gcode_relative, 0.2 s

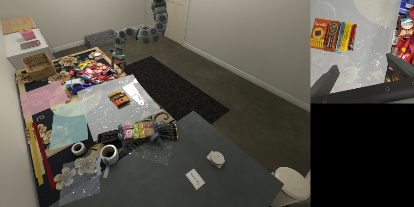R 522 -79 189, 36 11 -93, 27 -96 0, 110. Base. Camera 1040 1028 976, -46 -51 -73, -75 67 0

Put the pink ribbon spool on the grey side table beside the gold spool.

M100 (base) -3.3 -65.3 -1.5
